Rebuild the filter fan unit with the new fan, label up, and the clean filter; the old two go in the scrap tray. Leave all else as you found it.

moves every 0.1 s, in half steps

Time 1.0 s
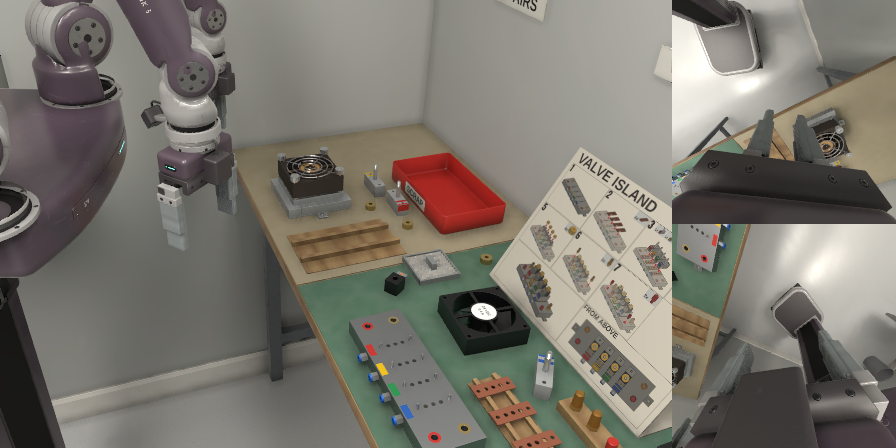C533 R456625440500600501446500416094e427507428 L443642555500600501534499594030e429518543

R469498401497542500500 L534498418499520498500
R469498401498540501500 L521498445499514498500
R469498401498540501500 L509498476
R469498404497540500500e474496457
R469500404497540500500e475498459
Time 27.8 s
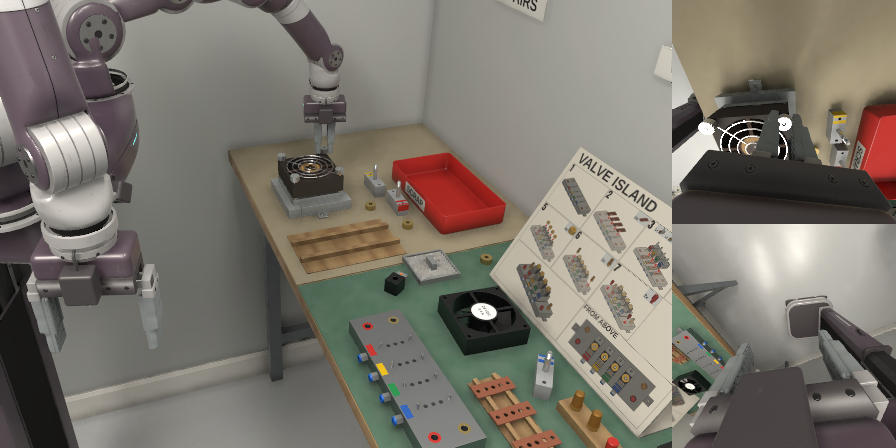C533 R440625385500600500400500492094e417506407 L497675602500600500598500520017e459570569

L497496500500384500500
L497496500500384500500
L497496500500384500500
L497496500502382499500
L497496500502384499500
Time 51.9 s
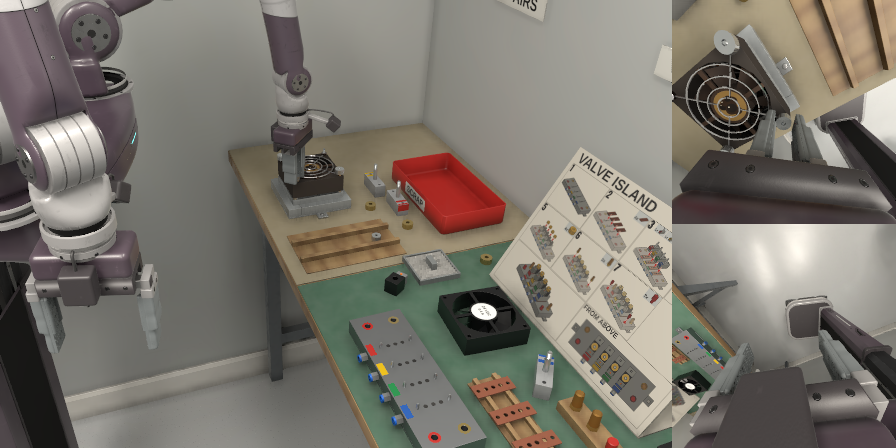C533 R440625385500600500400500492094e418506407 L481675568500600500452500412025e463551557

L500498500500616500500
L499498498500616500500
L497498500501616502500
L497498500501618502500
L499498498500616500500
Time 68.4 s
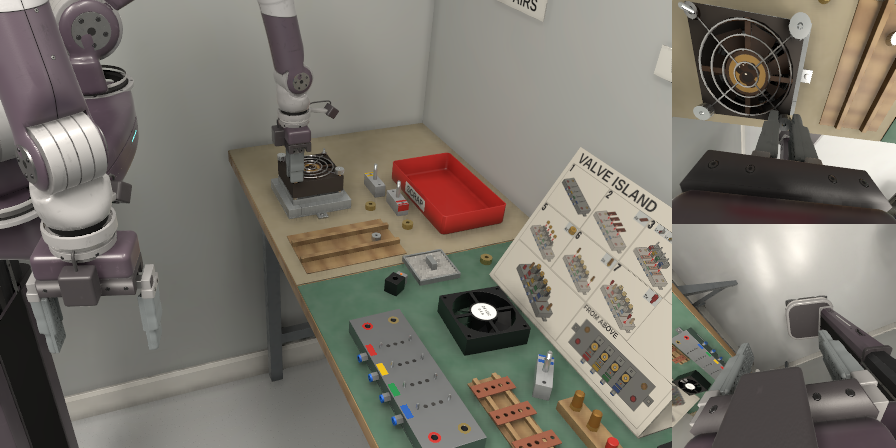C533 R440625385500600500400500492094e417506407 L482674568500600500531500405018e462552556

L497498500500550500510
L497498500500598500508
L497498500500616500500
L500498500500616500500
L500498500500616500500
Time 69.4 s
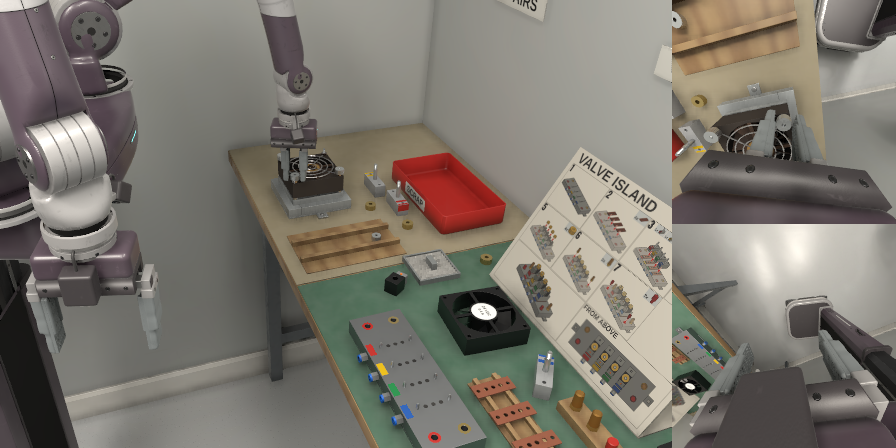C533 R440625385500600500400500492094e417506407 L482674568500600500401500516026e461552556

L498498501500616500500
L500498500502616499500
L499498498502616499500
L497498500501616502500
L497498500501618502500
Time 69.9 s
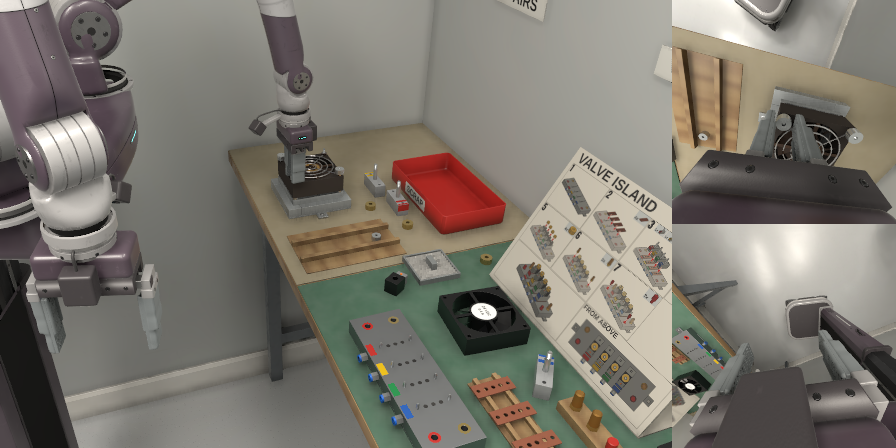C533 R440625385500600500400500492094e417506407 L482674568500600500471500596026e461552556

L497498500500618500500
L497498500500616500500
L497498500500616500500
L499498498500616500500
L499498498502616499500
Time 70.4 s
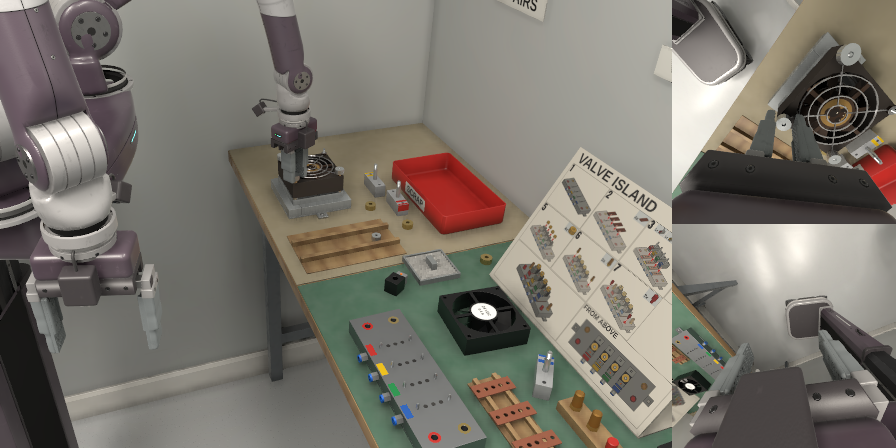C533 R440625385500600500400500492094e417506407 L482674568500600500573500568026e461552556

L497498500502618499500
L497498500501616502500
L497498500501616502500
L500500500500616500500
L498498501500616500500
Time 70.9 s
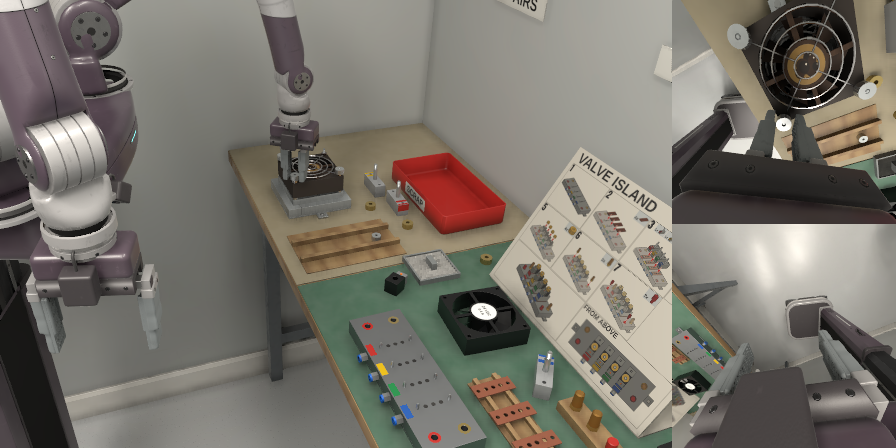C533 R440625385500600500400500492094e417506407 L482675568499600500593500464026e461552555

L497498500502600499474
L497498500500518497500
L496498498499430498500
L496498498500390500500
L496498498500382500500
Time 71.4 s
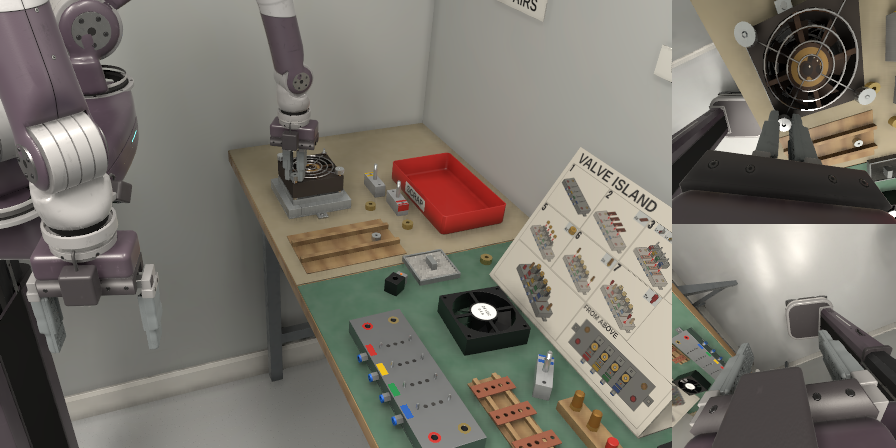C533 R440625385500600500400500492094e417506407 L482674568500600501600500492017e461552555

L499498498499382498500
L499498498499382498500
L499498498499384498500
L499498498499384498500
L499498498499384498500
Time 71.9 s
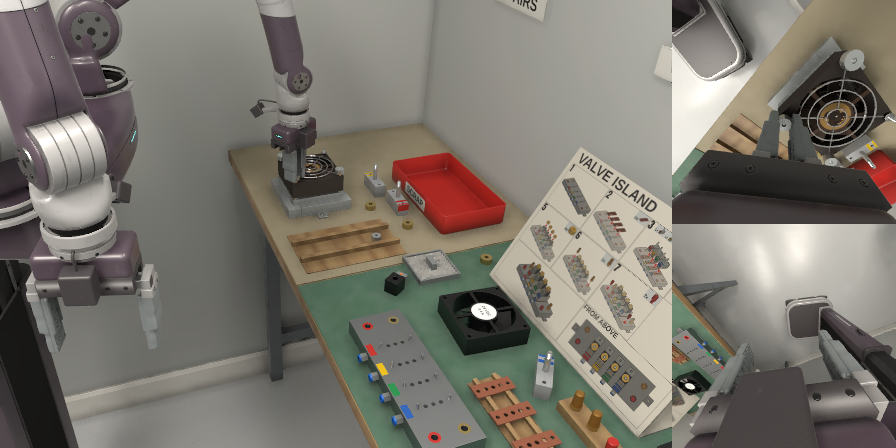C533 R440625385500600500400500492094e417506407 L481674568500600500550500586017e461552555

L499498498499384498500
L499498498499384498500
L500498500499384498500
L500498500499382498500
L500498500499384498500
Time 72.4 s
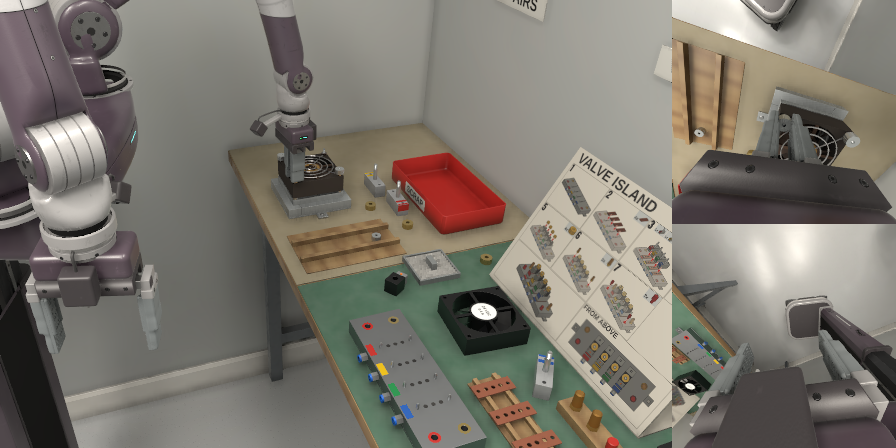C533 R440625385500600500400500492094e417506407 L481674568500600500445500583017e461552555

L500498500499382498500
L498498501499382498500
L498496501500384497500
L498496501502384499500
L498496501499384498500
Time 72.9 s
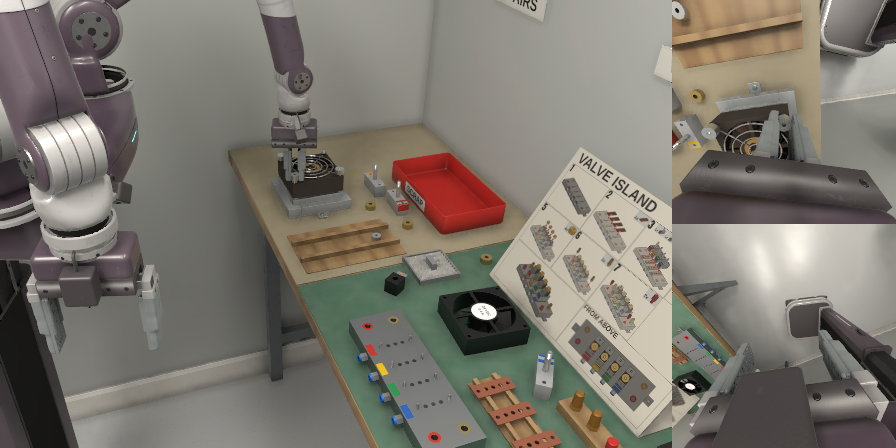C533 R440625385500600500400500492094e417506407 L482674568500600500401500487017e461552555

L498494501499382498500
L498494501502384499500
L498494501502384499500
L497494502500382500500
L496492501500384500500
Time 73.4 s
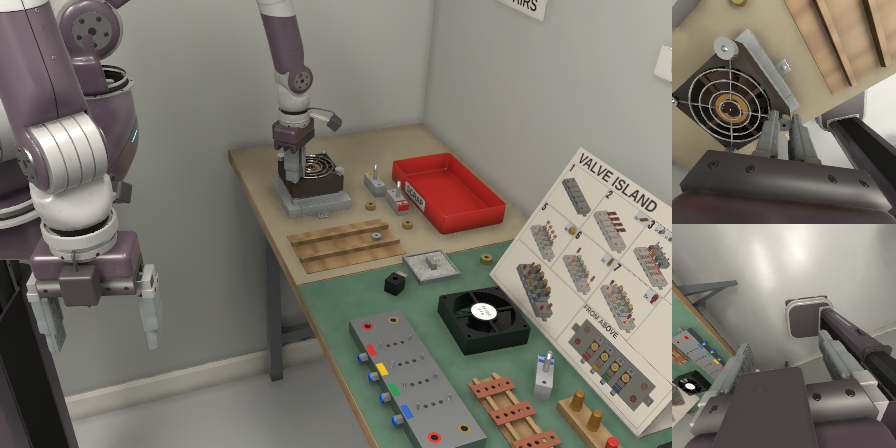C533 R440625385500600500400500492094e417506407 L482674568500600500468500405017e460552555

L496492501500384500500
L497492500500392500500
L497492500500434500500
L497492500500478500500
hold
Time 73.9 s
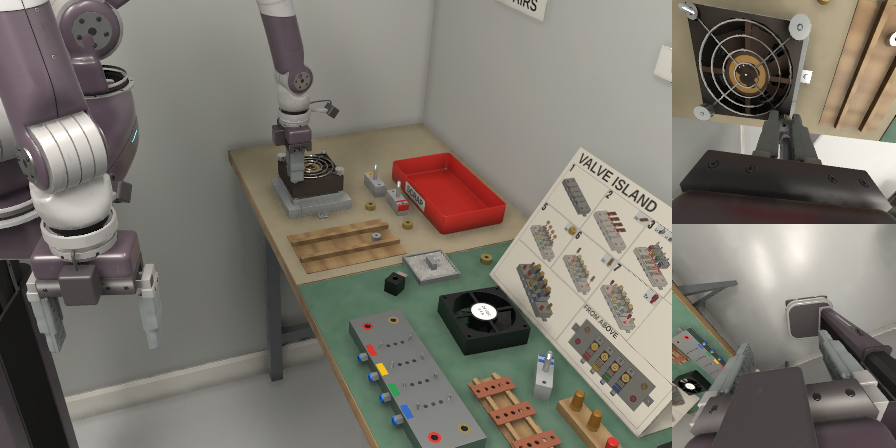C533 R440625385500600500400500492094e417506407 L482674568500600500531500405017e460552555

hold
L497492500500550500510
L497494500500600500508
L497494500502616499500
L496498498500616500500
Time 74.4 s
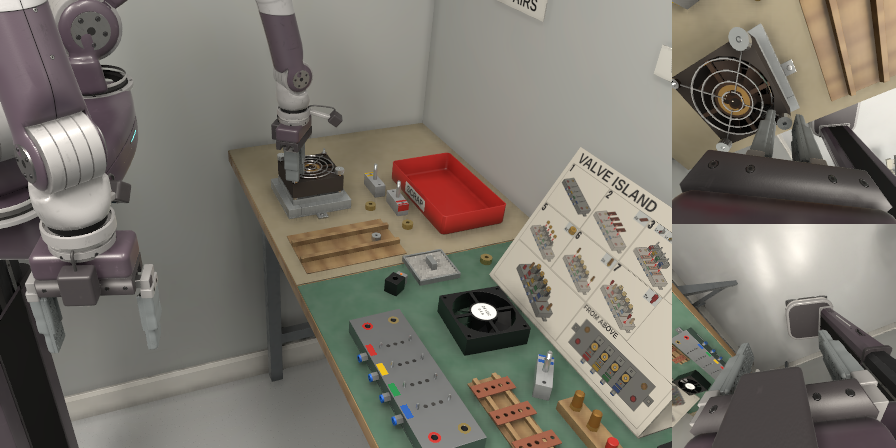C533 R440625385500600500400500492094e417506407 L482673568501600500462500408025e460551555

L496500498501616502500
L497500500501616502500
L499500498500618500500
L499500498500618500500
L497498500500616500500
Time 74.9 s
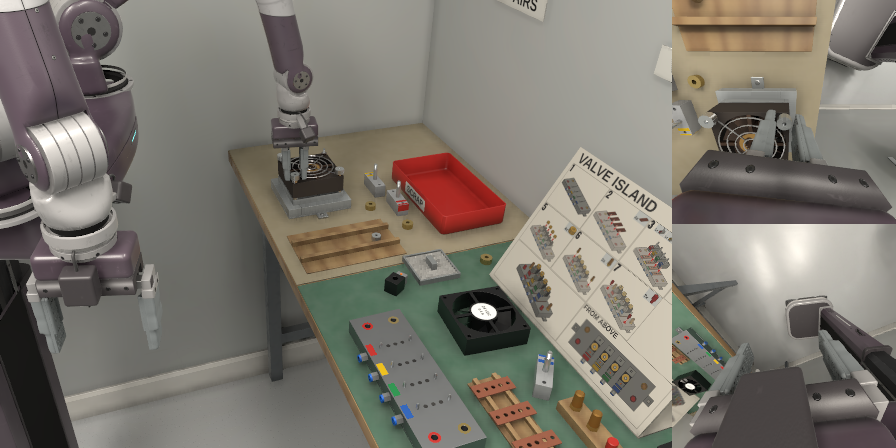C533 R440625385500600500400500492094e418506407 L482674568500600500400500494025e460552555

L497498500500616500500
L497498500500616500500
L497498500501616502500
L497498500501616502500
L499500498500616500500
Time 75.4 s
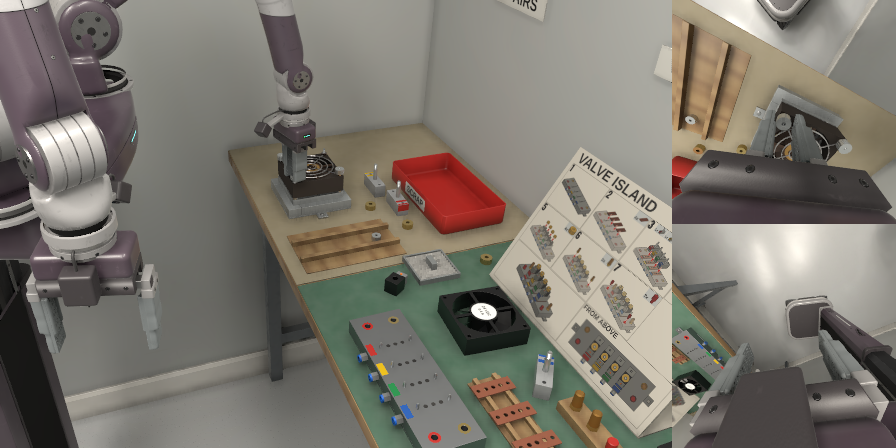C533 R440625385500600500400500492094e418506407 L482674568500600500450500587025e460552555

L499500498500618500500
L497498500500618500500
L498498501500616500500
L498498501502616499500
L497498500502616499500
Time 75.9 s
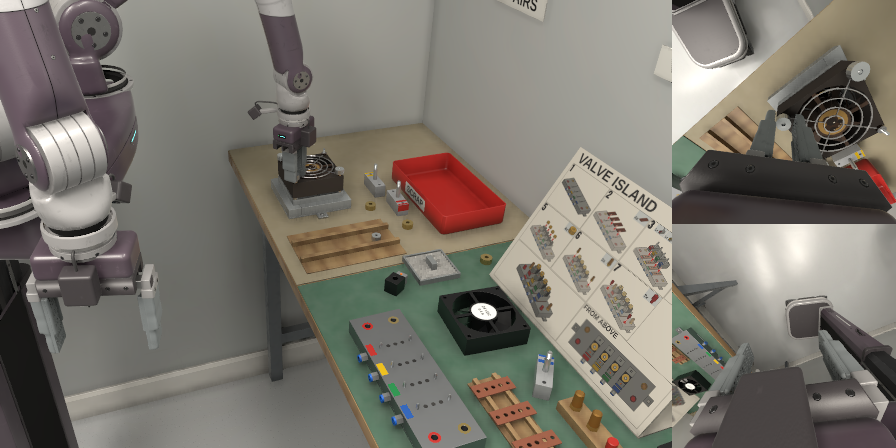C533 R440625385500600500400500492094e418506407 L482674568500600500557500583025e460552555

L497498500501616502500
L499498498501616502500
L499498498500616500500
L497500500500616500500
L497500500500616500500
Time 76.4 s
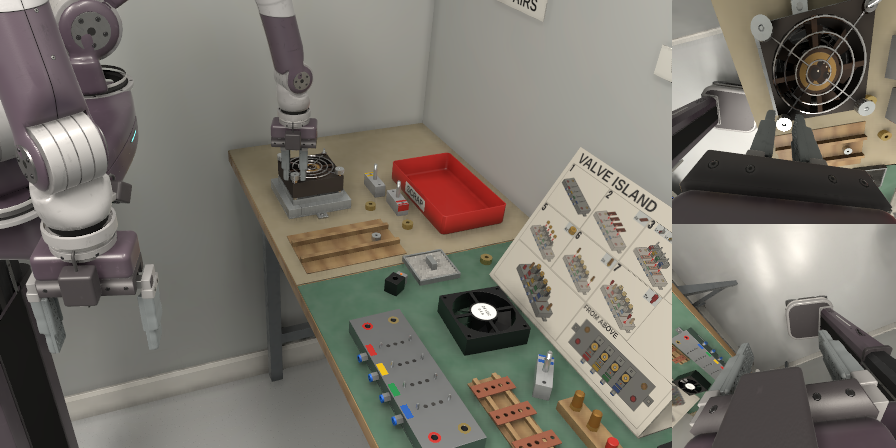C533 R440625385500600500400500492094e418506407 L482674568500600500599500486025e460552555

L497498500500616500500
L497498500502600499474
L499498498502518499500
L499498498499430498500
L497498500499390498500
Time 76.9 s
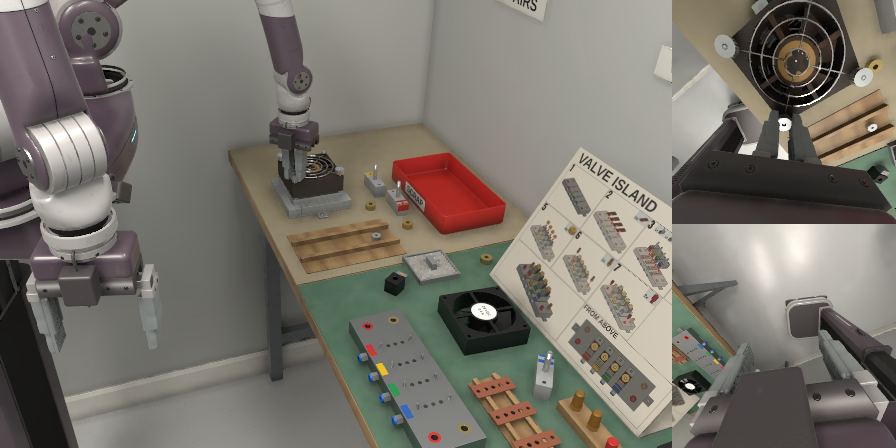C533 R440625385500600500400500492094e418506407 L482674568500600500595500470017e460552555

L497498500500382500500
L497498500500382500500
L497498500499384498500
L497498500499382498500
L497498500500382500500
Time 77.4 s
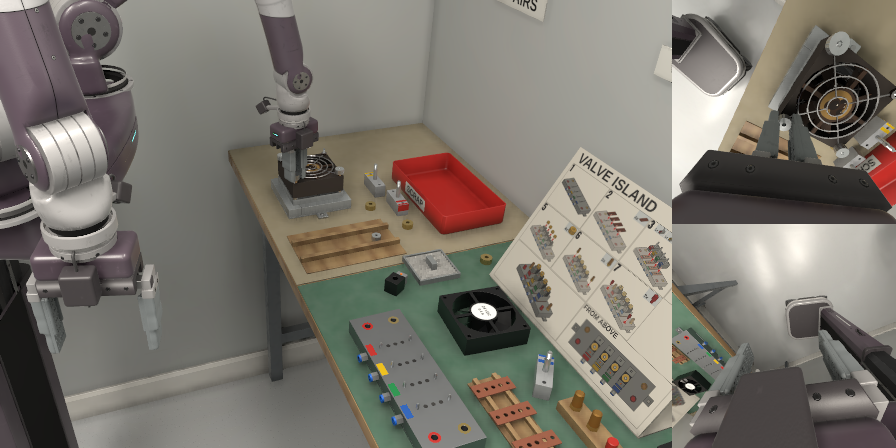C533 R440625385500600500400500492094e418506407 L482674568500600500568500573017e460552555

L497498500500384500500
L497498500499384498500
L497498500499384498500
L497498500499384498500
L497498500500384500500
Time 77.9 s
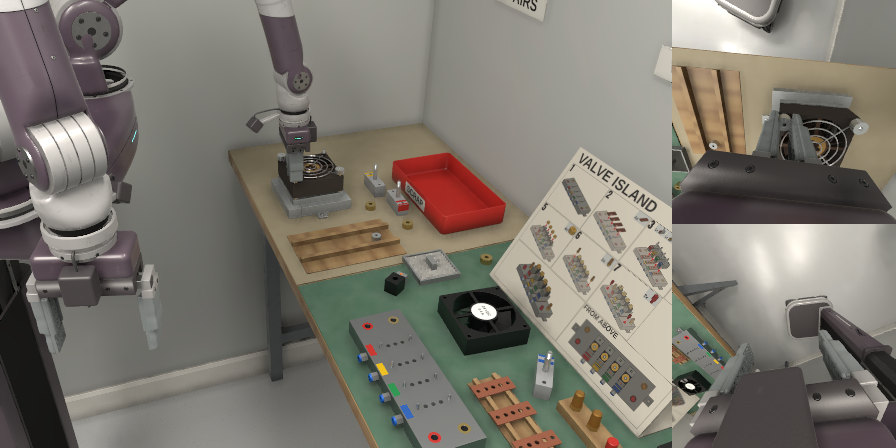C533 R440625385500600500400500492094e417506407 L482674568500600500464500593017e460552555

L497498500500384500500
L497498500499382498500
L497498500499384498500
L497496500499384498500
L497496500499384498500
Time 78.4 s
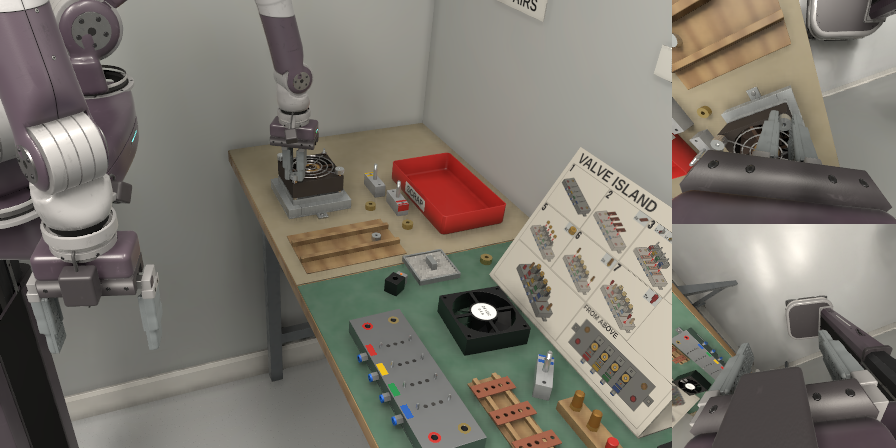C533 R440625385500600500400500492094e417506407 L482674568500600500400500509017e460552555

L497496500499384498500
L497494500499384498500
L500494500500384500500
L499496498500384500500
L499498498500384500500
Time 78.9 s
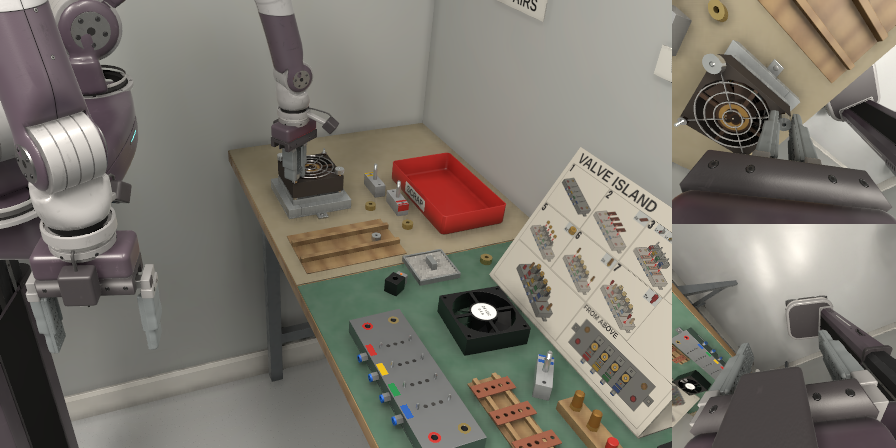C533 R440625385500600500400500492094e417506407 L482674568500600500448500414017e460552555

L498498501500384500500
L498498501500384500500
L497498500500392500500
L499498498502434499500
L499498498502476499500
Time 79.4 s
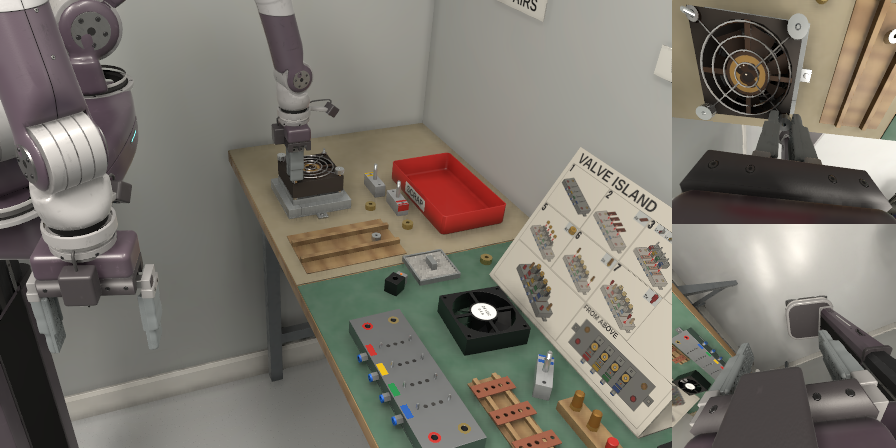C533 R440625385500600500400500492094e417506407 L482674568500600500530500405017e460552555

hold
hold
L497482500
L499470498500508500500
L503470483500548500500
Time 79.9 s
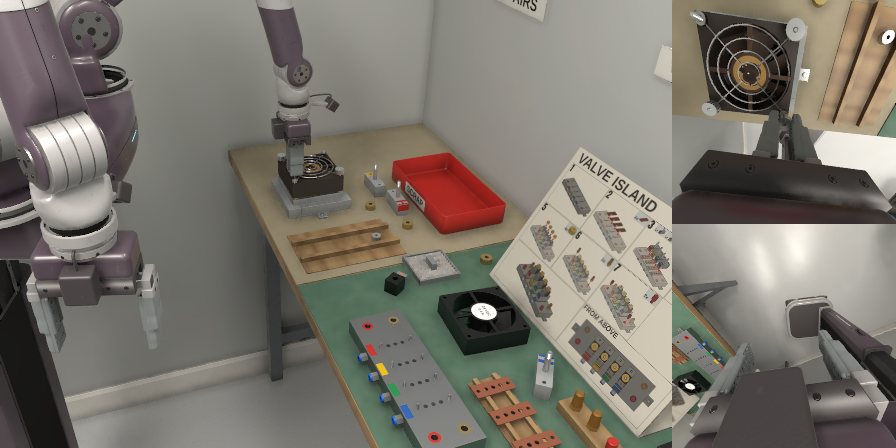C533 R440625385500600500400500492094e418506407 L482670568500600500524500403017e459549554

L508478464500592500500
L511488455500612500500
L513496453500614500500
Re498500501 L513498453498614501500e520494473
L512498452498614501500
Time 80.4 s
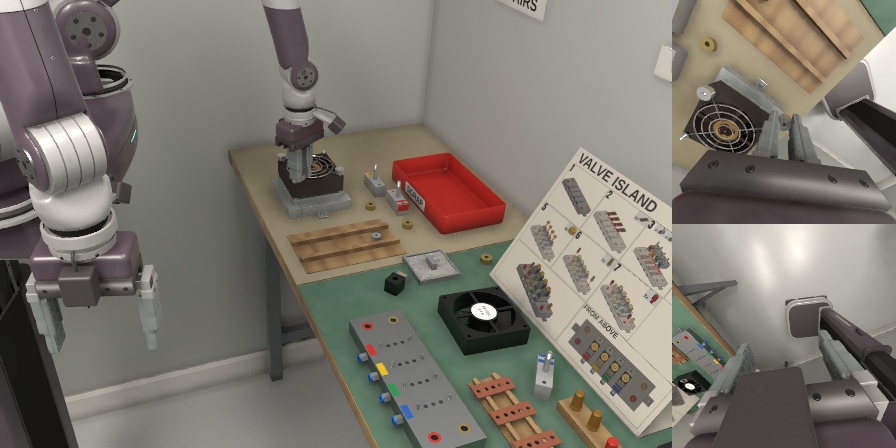C533 R440625385500600500400500492094e417506407 L486668555500600500427500432017e462546546

L512498452500614500500
L512498452500616500500
L512500452500614500500
L512502452500614500500
L511506455500614500500
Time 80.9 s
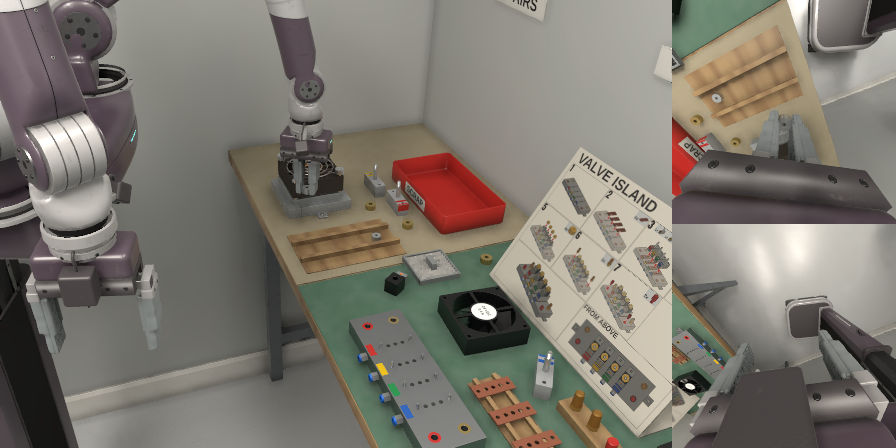C533 R440625385500600500400500492094e417506407 L489668542500600501406500535017e466546536

L511512457498614501500
L510518460498614501500
L510524463500614500500
L508532467499614498500
L505538474499614498500
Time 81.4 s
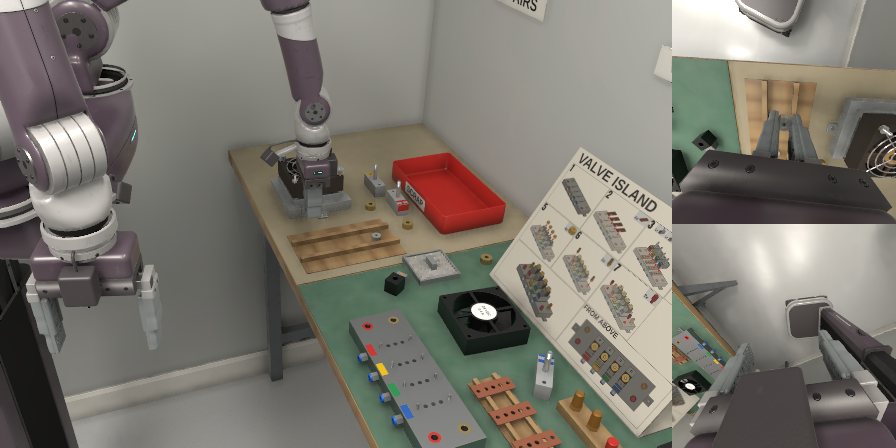C533 R440625385500600500400500492094e417506407 L493676532500600500488500599017e470552529

L502542486500614500500
L500546493502614499500
L499546498502616499500
L498546501500612500500
L498548501500594500500
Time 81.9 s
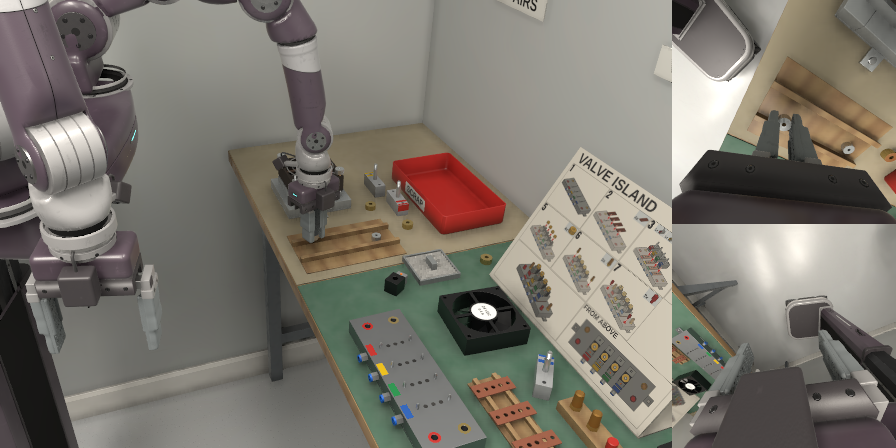C533 R440625385500600500400500492094e417506407 L493689530499600500581501558017e473564528

L498548501500574497500
L497536500500542497500
L496518501
L498506501500502500500
L498500501500500500512
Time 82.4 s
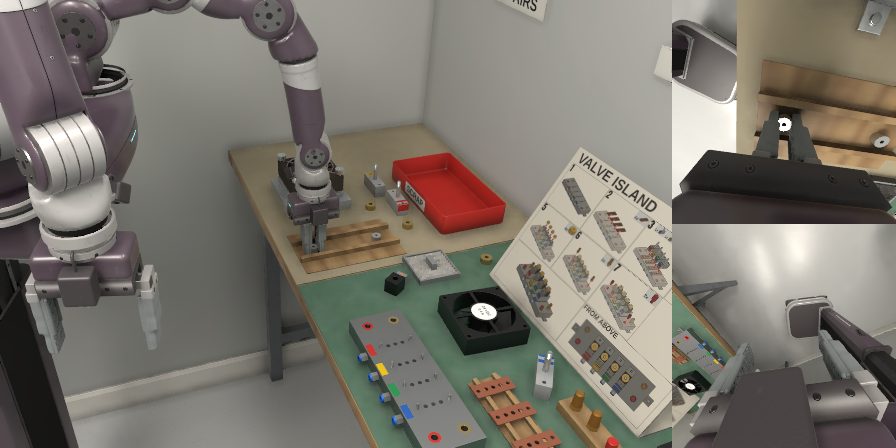C533 R440625385500600500400500492094e417506407 L493696530500600500594500535017e474572528

hold
hold
hold
hold
hold
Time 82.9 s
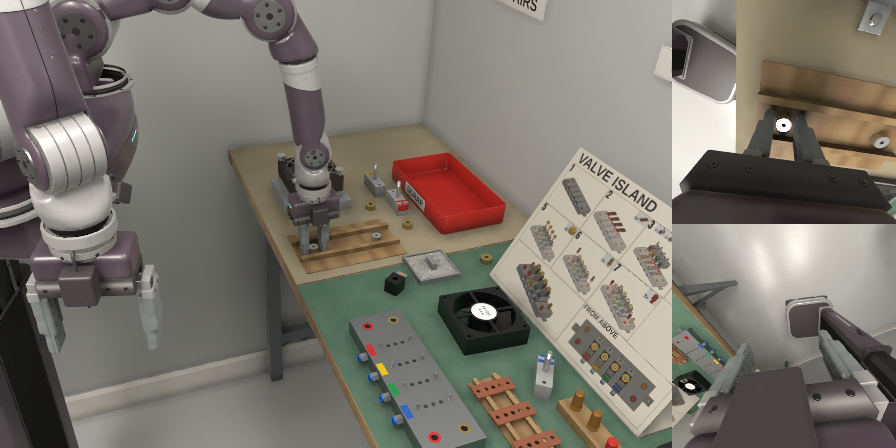C533 R440625385500600500400500492094e417506407 L493696530500600500594500535029e474572528

L497488500
L498474501500502500500
L500444500500510500500
L498418504500518500500
L491406519500526500500
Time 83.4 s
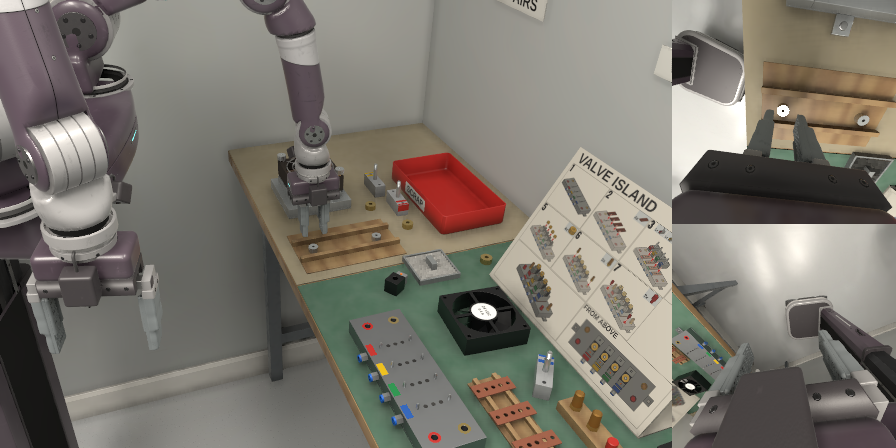C533 R440625385500600500400500492094e417506407 L493682531501600500597499526029e472561528

L486406538500532500500
L477428567500536503500
L469456593500536503500
L465480605501534502500
L463494609501534502500
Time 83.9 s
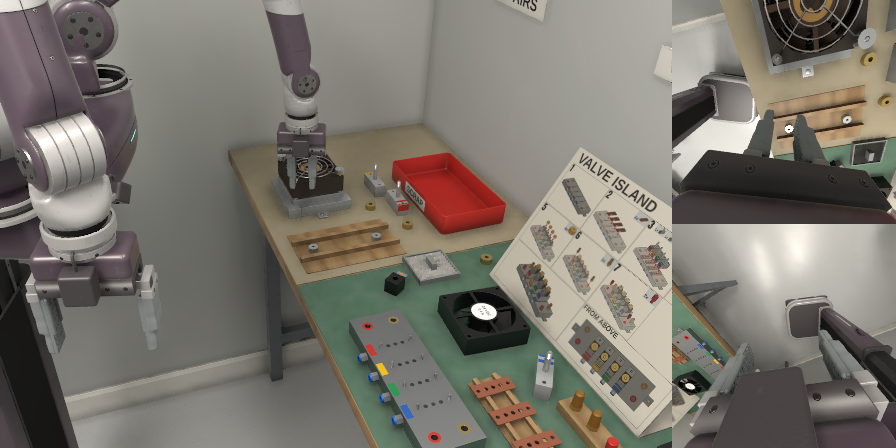C533 R440625385500600500400500492094e417506407 L486669553500600500600500493029e464546542

L462498610500536500500
L462498610502536499500
L461498608503534500500
L462500607503534500500
L462506607501536502500
